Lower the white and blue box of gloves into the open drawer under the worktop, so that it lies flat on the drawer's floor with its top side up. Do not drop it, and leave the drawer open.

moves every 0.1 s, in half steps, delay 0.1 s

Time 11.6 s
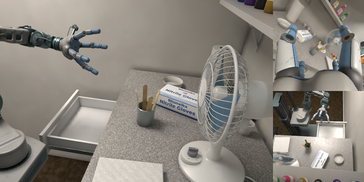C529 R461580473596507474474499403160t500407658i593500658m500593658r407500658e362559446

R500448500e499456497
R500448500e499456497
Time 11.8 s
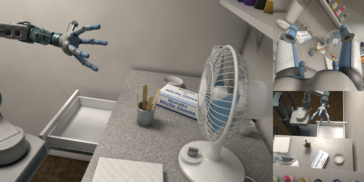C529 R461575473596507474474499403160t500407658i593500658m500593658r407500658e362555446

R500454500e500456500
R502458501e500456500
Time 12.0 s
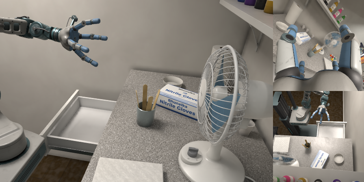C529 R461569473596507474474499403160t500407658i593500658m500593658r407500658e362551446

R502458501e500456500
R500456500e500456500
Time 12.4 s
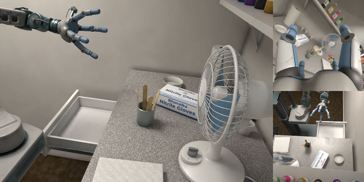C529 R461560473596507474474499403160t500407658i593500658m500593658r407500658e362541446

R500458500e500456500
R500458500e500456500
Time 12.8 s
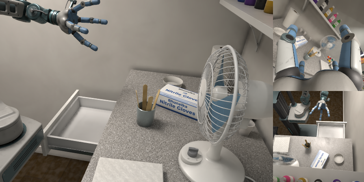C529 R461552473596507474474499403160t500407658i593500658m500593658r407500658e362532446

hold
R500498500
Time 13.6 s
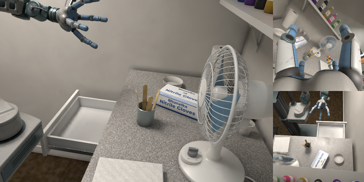C529 R461550473596507474474499403160t500407658i593500657m500593658r407500657e362528446

Ri526500484r474500484
Ri519500487r481500487
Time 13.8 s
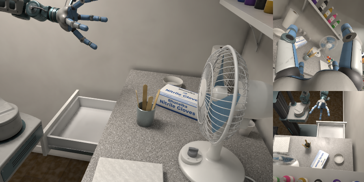C529 R461550473596507474474499403160t500407658i601500654m500593658r399500654e362528446

Ri514500489r486500489
Ri508500494r492500494
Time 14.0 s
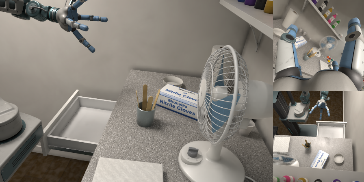C529 R461550473596507474474499403160t500407658i616500644m500593658r384500644e362528446

Ri504500497r496500497
Ri502500498r498500498
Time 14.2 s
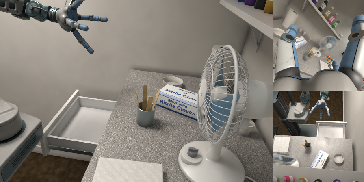C529 R461550473596507474474499403160t500407658i622500640m500593658r378500640e362528446

R509504500501500503500
R527512499504500511500
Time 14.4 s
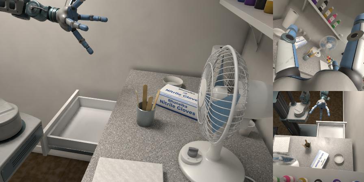C529 R461550473596507474474499403160t500407658i623500639m500593658r377500639e363528447

R549524499507502519500
R573536499508504526500
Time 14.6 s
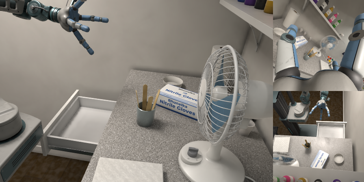C529 R463551473596510474474499403160t500407658i624500638m500593658r376500638e363528447

R587544499510504531500
R594548498512504535500
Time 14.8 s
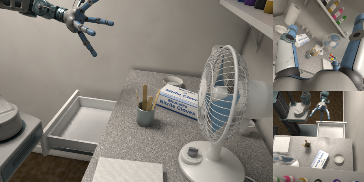C529 R470555473594519473472500404160t500407658i624500638m500593658r376500638e367528448

R594548498512502535500
R596548499512502535500
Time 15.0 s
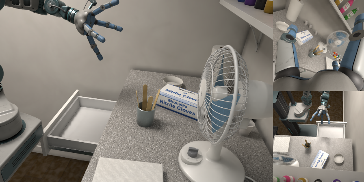C529 R479560472591531472471500404160t500407658i624500638m500593658r376500638e373528451

R598548500512504536500
R599548500512504536500
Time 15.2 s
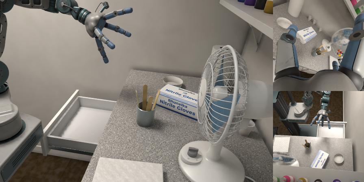C529 R489566472586543473469501405160t500407658i624500638m500593658r376500638e381529454

R601548501511504534500
R599546500511504532500
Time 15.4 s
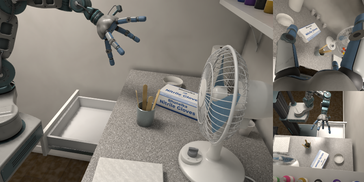C529 R499571472579555473467500406160t500407658i624500638m500593658r376500638e391530457

R599546500511504529500
R601548501511504529500
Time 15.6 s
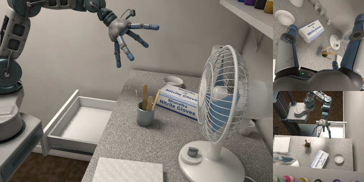C529 R509576472571565474465500406160t500407658i624500638m500593658r376500638e403533461

R599550500510504527500
R598550498509506522500
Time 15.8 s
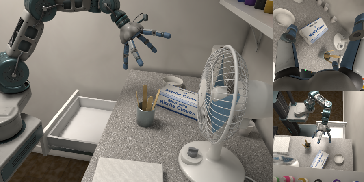C529 R519581472563573475464499407160t500407658i624500638m500593658r376500638e416537464

R594552498507506519500
R584558495507504514500
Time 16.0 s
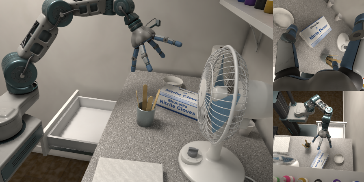C529 R529587472556579476462499408160t500407658i624500638m500593658r376500638e430541466

R572560492506502510500
R554554488506502507500
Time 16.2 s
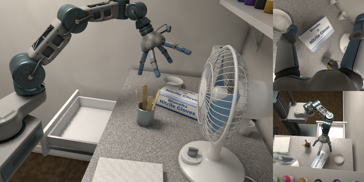C529 R538593472551583476460499408160t500407658i624500638m500593658r376500638e443547466

R540546490505502504500
R530540492
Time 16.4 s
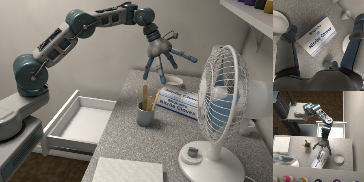C529 R544599470548585478459499409160t500407658i624500638m500593658r376500638e449550465

R518526495502502501500
R508512497
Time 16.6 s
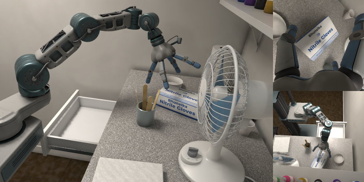C529 R547603469547586478459499409160t500407658i624500638m500593658r376500638e452553465

hold
hold
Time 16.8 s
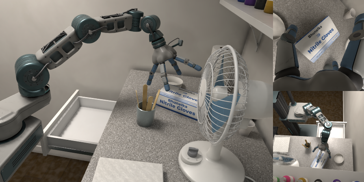C529 R548605469546586478458500409160t500407658i624500638m500593658r376500638e454554464

hold
R508514497502498501500
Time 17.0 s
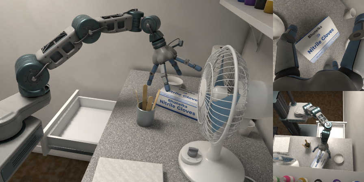C529 R548605469547586478458500409160t500407658i624500638m500593658r376500638e453554464

R517530492503498504500
R525546490504500506500
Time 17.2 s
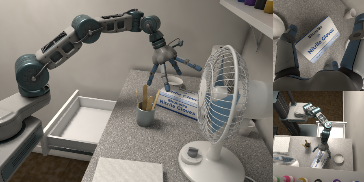C529 R549606469546586479458500409160t500407658i624500638m500593658r376500638e454554464

R527552489504500506500
R525550490502500505500
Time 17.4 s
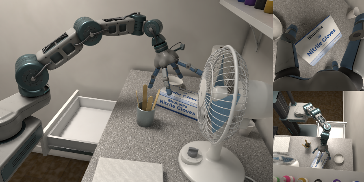C529 R551610468545587480458500409160t500407658i624500638m500593658r376500638e456556463

R522542491
R517534492
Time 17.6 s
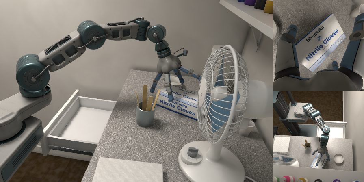C529 R554617467543588480458500409160t500407658i624500638m500593658r376500638e460560462

R513526495
R505512498
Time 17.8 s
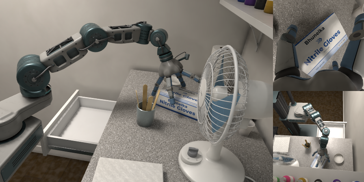C529 R556620466542588480458500409160t500407658i624500638m500593658r376500638e461561462

R503504499
R500500500
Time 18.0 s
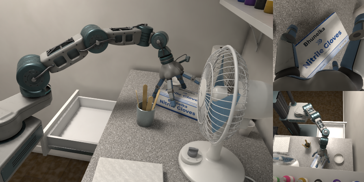C529 R556622466543588480458500409160t500407658i624500638m500593658r376500638e462562462

hold
hold
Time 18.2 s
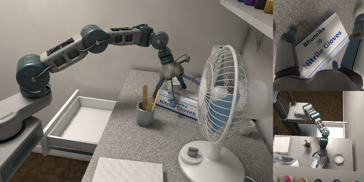C529 R557622465543588480458500409160t500407658i624500638m500593658r376500638e462562461

hold
Rt500506500m500494500
Rt500512500m500488500
Rt500511500m500489500
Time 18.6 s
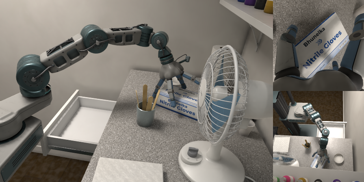C529 R557622466543588480458500409160t500411658i624500638m500590658r376500638e462562461

Rt500511499m500489499
Rt500511500m500489500
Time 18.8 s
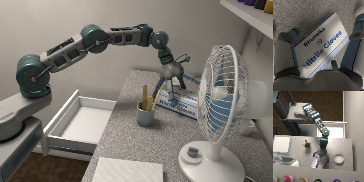C529 R556622466543588480458500409144t500419658i624500638m500582658r376500638e462562461

Rt500511500m500489500
Rt500512500m500488500
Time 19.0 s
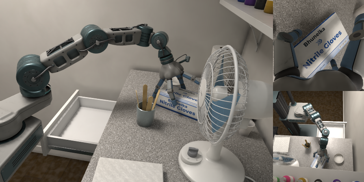C529 R556622466543588480458500409130t500426658i624500638m500575658r376500638e462562461

Rt500510500m500489500
Rt500503500i499500501m500495500r501500501
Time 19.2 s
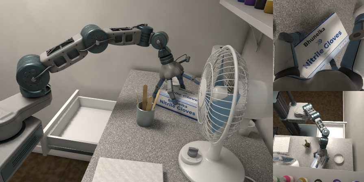C529 R556622466543588480458500409121t500431658i624500638m500571658r376500638e462562461

Rt500510500i497500503m500483500r503500503
Rt500517500i495500505m500471499r505500505
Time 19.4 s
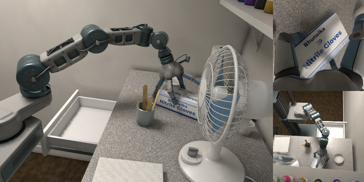C529 R556622466543588480458500409119t500432657i623500638m500570658r376500638e462562461

Rt500519499i493500505m500469498r507500505
R500496500t500522498i493500505m500467497r507500505
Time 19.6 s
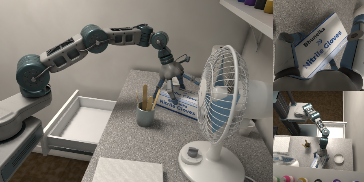C529 R556622466543588480458500409116t500433657i621500641m500568658r379500641e462562461

R495480502i493500505r507500505
R489460504i493500505r507500505
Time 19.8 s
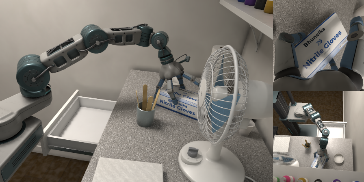C529 R556621466542588480458500409114t500435657i616500644m500568658r384500644e462562462

R479448508499498497500i493500505m500467496r507500505
R472448507498500495500i493500505r507500505
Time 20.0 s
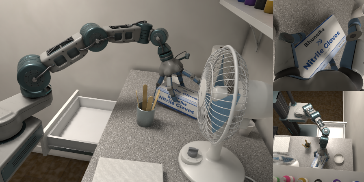C529 R555617466543588481459500409114t500435657i612500647m500568658r387500647e461561462

R472456509498500495500i493500504r507500505
R477466507i493500504
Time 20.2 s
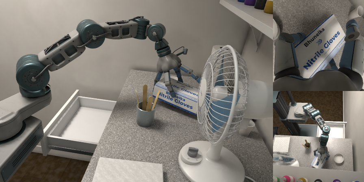C529 R552612467544587480459500409114t500435657i608500650m500568658r388500647e458558462

R485482504499500497500i492500504
hold
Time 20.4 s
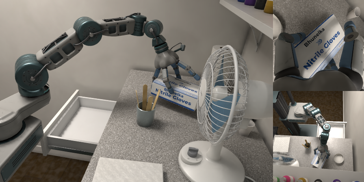C529 R550609468545587480459500409114t500435657i603500653m500568658r388500647e454555463

Ri495500503
R500498500
